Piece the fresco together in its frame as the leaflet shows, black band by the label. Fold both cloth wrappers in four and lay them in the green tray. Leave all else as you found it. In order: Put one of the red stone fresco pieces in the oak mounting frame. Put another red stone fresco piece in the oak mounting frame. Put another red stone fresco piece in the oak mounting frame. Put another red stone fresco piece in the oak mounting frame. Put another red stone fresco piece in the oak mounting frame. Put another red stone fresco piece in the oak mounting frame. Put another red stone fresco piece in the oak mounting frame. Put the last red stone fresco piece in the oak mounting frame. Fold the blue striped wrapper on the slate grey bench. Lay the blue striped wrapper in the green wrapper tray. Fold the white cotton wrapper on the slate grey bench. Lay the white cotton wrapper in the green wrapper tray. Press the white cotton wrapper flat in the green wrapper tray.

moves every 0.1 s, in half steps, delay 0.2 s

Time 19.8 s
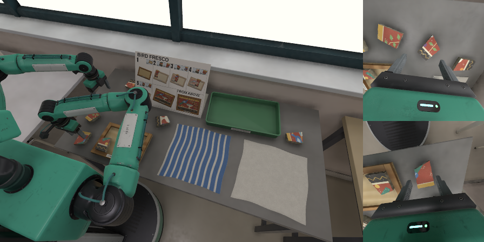C556 R358698361500600500404501529063e451642370 L381685423500600500543500590088e294613398

R502514498
R502504498500502500496
hold
R500498498500500500496
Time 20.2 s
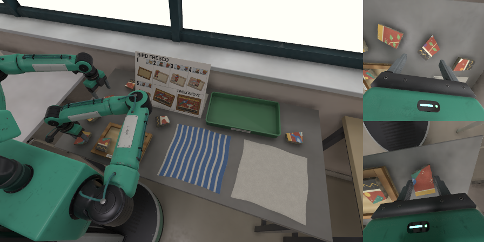C556 R358706361500600500404500529059e451646370 L381685423500600500543500591088e294613398

hold
R500498498500500500496
hold
R501496496
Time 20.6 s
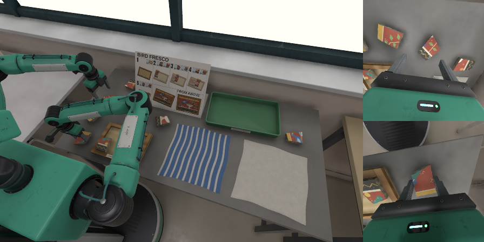C556 R358706361500600500404500530053e450646370 L381685423500600500543500590088e294613398

R500486498
R502470498
R510448500
R526434502e529460496
R564448508500504500500
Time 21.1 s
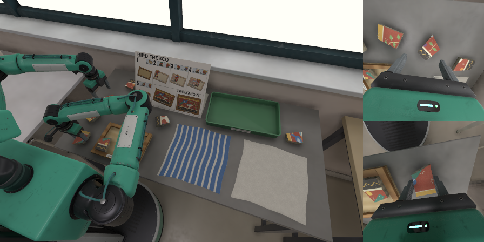C556 R358703361500600500404500530053e450645370 L381685423500600500543500591088e294613398

R603472514500508500500
R623492516500508500500
R623500516500508500500
R607502514500508500500
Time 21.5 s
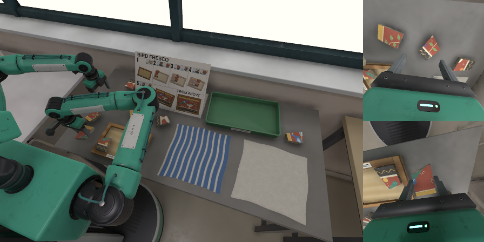C556 R370693363500600500405500532053e463639368 L381685423500600500543500590088e294614397

R589504511498506500500
R562504507498504498500
R538502504
R516500500
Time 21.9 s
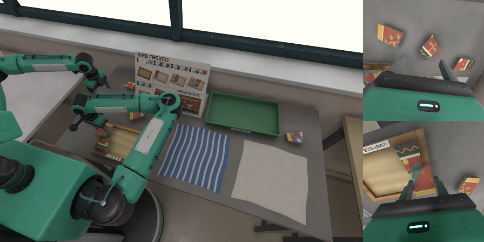C556 R393694367499600500407499537053e486641360 L382685423500600500543500591088e294614397

R504498499
hold
hold
R498504500500502500500
R496510499
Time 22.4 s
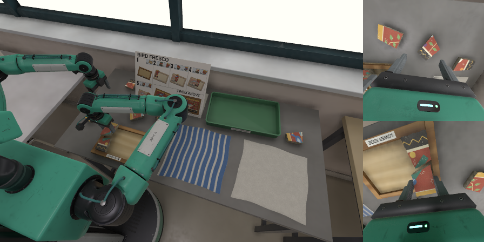C556 R398694368500600499407500538053e490641358 L381685423500600500543500591088e294614397

R496516497
R498516498
R501516496
R501512494
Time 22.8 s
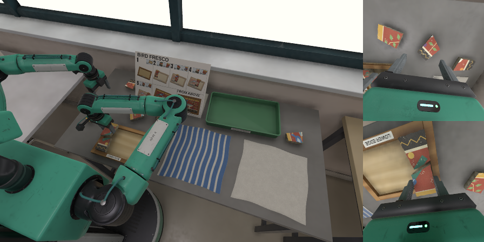C556 R397697368500600499408501539053e490643359 L381685423500600500543500590088e294614397

R501512494
R498512498
R498512498
R496510499
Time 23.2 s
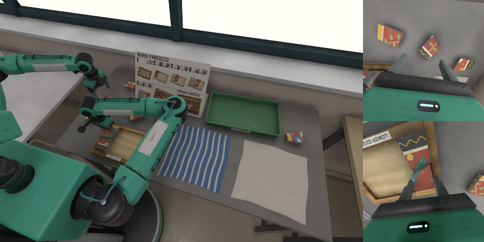C556 R397701368500600499408501539053e489645359 L382685423500600500543500590088e294614397

R496506499
R498504498
hold
hold
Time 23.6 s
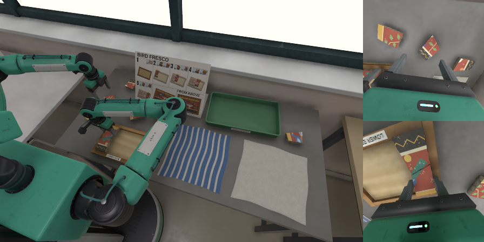C556 R396703368500600499408501539053e489646359 L382685423500600500543500590088e294614397

hold
R500498500500500502510 L506498503
R500496500502500502509 L511498510
R502488498 L515500519
R505476497e502482500 L520500525
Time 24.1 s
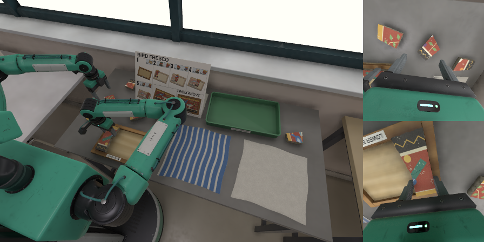C556 R396703368499600499408500539063e489647359 L382685424500600500543500591088e295614398

R516458498e513470492 L525500532e521500507
R535446499500500500496 L531502539
R571454499 L539506548
R603468499500500500497 L546506557
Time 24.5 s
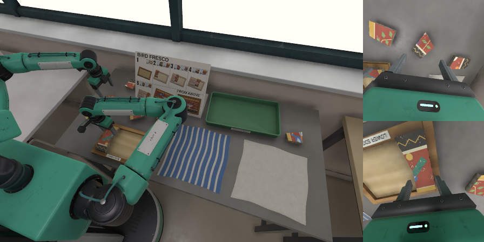C556 R397698368499600500408500539062e491643358 L386686429500600500543500590088e299614399

R619480502 L550508560e566518516
R621482502500500498497 L547508562e571520515
R619482500 L545508561e571522511
R621482500500500498496 L543512561502498498500e573524509
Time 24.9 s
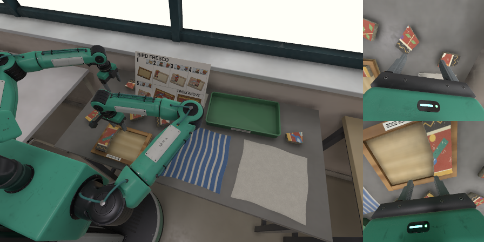C556 R417691369499600500408499539055e508640347 L395688441499600499543501590088e311617403

R619484502 L541510553
R619486502500500500497 L534510544
R619488502 L525508536
R615488501 L518506529
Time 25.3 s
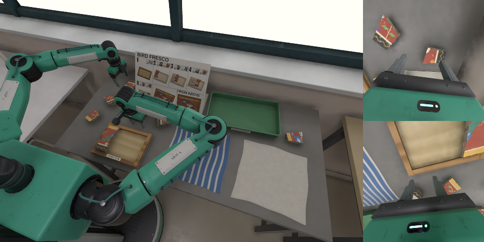C556 R443687371499600500408499539048e525639327 L404690454500600500542500591088e325622405

R601490501e531496428 L513504522
R581494500498500498497 L510504514
R554494502 L505500507
R532496501
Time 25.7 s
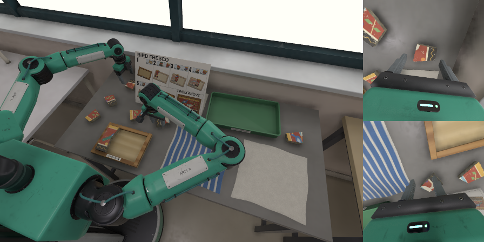C556 R469685372499600500408499539042e537640305 L409692461500600500542500591088e335626405

R514496500
R502498498
hold
hold
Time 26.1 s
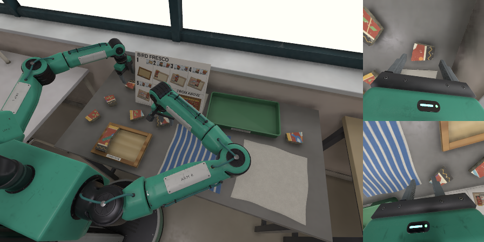C556 R476685372499600500408499539042e538640303 L409693462500600500542500591088e335626405

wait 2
R494498499 L494498499
L494498501
R494498499
hold
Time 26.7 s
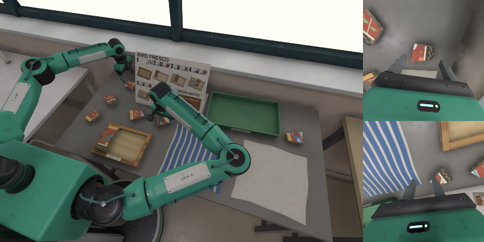C556 R476685372500600500408500539042e538640303 L409693462500600501542500591088e335626405

hold
L499510496
L497524495498500500496
L496546497e508526503
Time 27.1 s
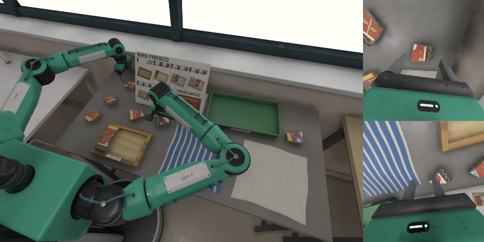C556 R475685372500600500408500539042e538640303 L409693462500600501542500591088e335626405

L498558498500502500497e512528504
L499552496
L499534496500500500496
L498514500
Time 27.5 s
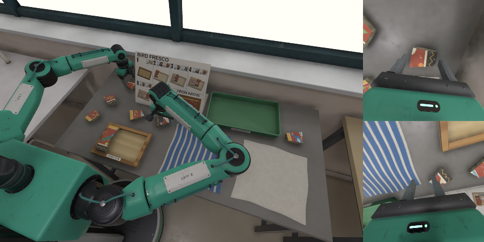C556 R475685372500600500408500539042e538640303 L409703462500600500543500590082e335630406

L496504499500500500496
L496498497
L496498497500500500496
hold
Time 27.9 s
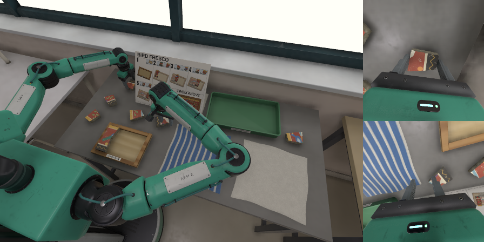C556 R475685372500600500408500539042e538640303 L409706462500600500542500591074e335633406

L498496498500500498496
L498486498
L498470498
L495446491500504500500
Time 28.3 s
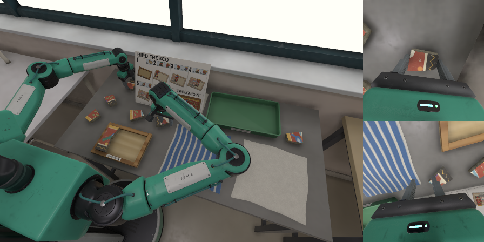C556 R475685372500600500408500539042e538640303 L409706462500600500542500591073e335633406

L491428478500510500500e486460496
L476444442500524500500e454456497
L461470407500540500500e422464496
L452490388500550500500e410476495
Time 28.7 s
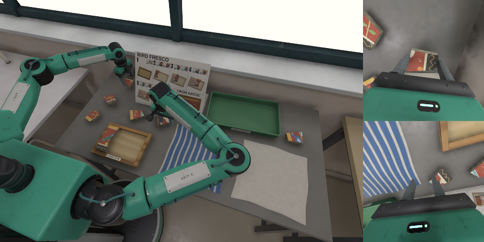C556 R475685372500600500408500539042e538640303 L408695459500600500547500588073e332627406

L451494385498552502500e420482492
L453498384498552502500e427490491
L453498384498552502500e433494490
L453498384498552502500e439496489
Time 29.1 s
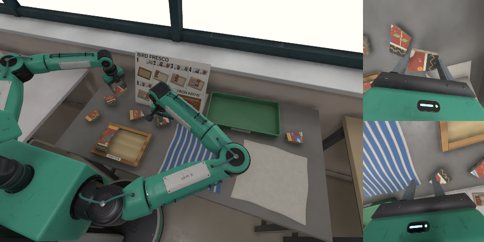C556 R475685372500600500408500539042e538640303 L399693435500600500575500566073e314620404

L455496384498554500500e446492486
L457496382498556500500e451494487
L461498383500558502500e463500490
L469498384500566502500e475502494
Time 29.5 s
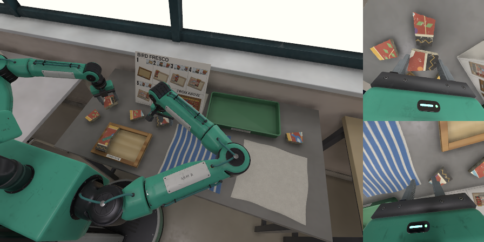C556 R475685372500600500408500539042e538640303 L390693411500600500595500532073e300618401

L475500383498574502500e488498496
L487498387498580500500e508496499
L497500388498586500500e523498506
L510500394498594502500e547502513
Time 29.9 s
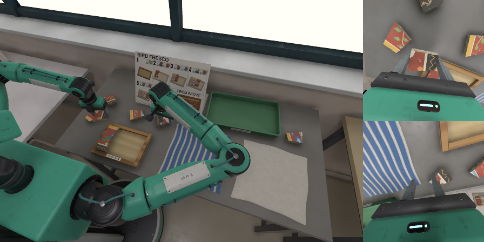C556 R475685372500600500408500539042e538640303 L384692387499600500598501482073e294617399

L521502400498600502500e564504518
L534502408498604500500e580502516
L542502419498604500500e589506515
L551502431500602500500e597512513
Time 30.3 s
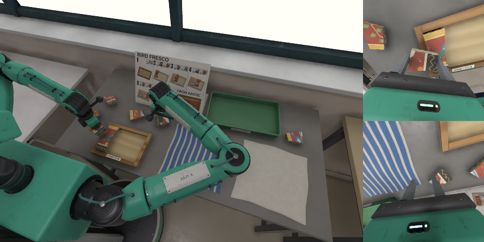C556 R475685372500600500408500539042e538640303 L387693365499600500563500423073e303616401

L556504440498602500500e596512508
L556502452498590500500
L548502465498574498500
L534500477500552498500
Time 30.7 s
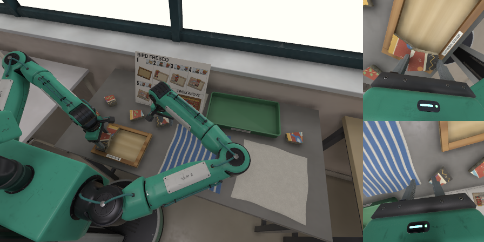C556 R475685372500600500408500539042e538640303 L398694351498600499493499400073e324618404

L520500487500532500500
L509498493500514500500
hold
hold
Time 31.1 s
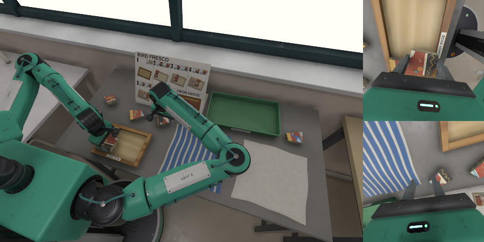C556 R475685372500600500408500539042e538640303 L406694347499600499460499408073e335620404

hold
L501506496500500498500
L505514495
L505518497
L500516500
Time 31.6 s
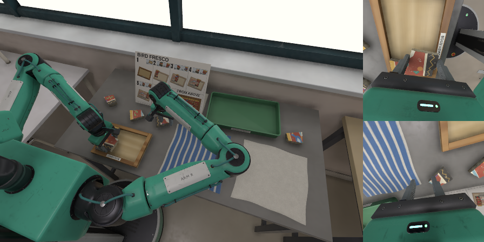C556 R475685372500600500408500539042e538640303 L406694347499600500460499408073e336621404

L498516500
L498514498
L498512498
L496512497
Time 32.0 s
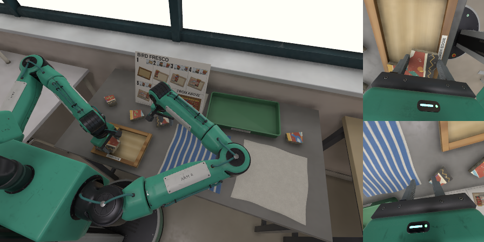C556 R475685372500600500408500539042e538640303 L407699347500600500460500409073e338624405

L494510497
L492510497
L494506497
L494504497e498496500
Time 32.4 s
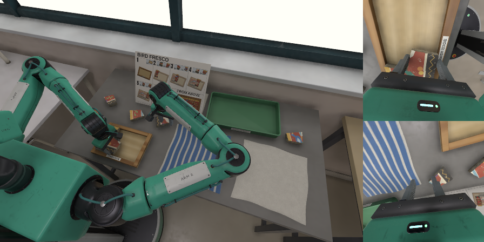C556 R475685372500600500408500539042e538640303 L406702346500600500460499409073e338625405

Le498496500
hold
L498498500
hold
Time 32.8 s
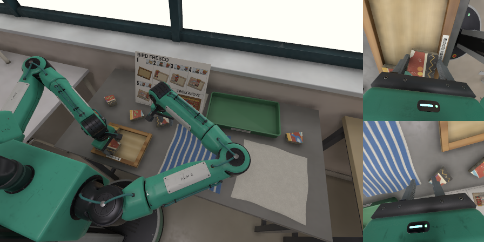C556 R475685372500600500408500539042e538640303 L406703346500600500460500409073e338625405

L498500500502500500510
L498500498502500500509
L498498498
hold
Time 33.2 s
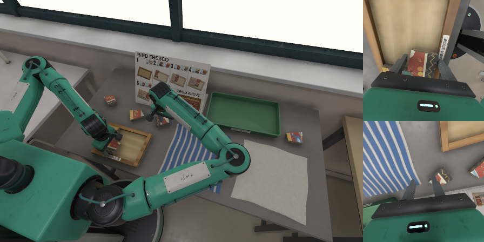C556 R475685372500600500408500539042e538640303 L406703346499600500460500409082e339625405

hold
L498490500
L498480500
L498462500500500498497
L496448497500500498485
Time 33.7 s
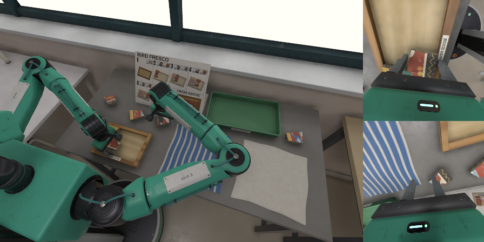C556 R475685372500600500408500539042e538640303 L406703346500600500460500409082e338625405

L496450497
L498462498500500500496
L500476500
L498486500
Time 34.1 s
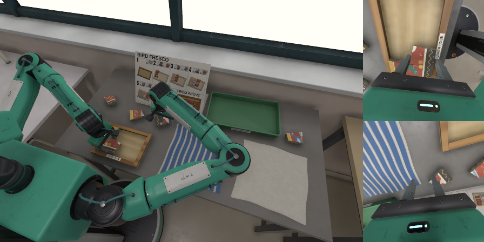C556 R475685372500600500408500539042e538640303 L406693346500600501460501408067e336620404

hold
hold
L498498498
hold
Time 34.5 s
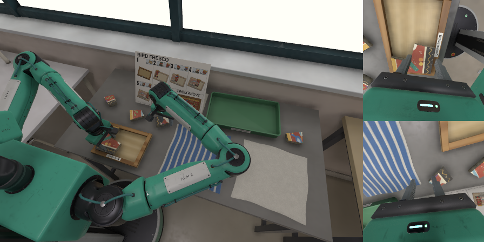C556 R475685372500600500408500539042e538640303 L406690346500600500460500408063e335618404

B500499500
B499492500
B498480499
R503498496 B497465499
B496453499
L507500497500500502500 B495445498
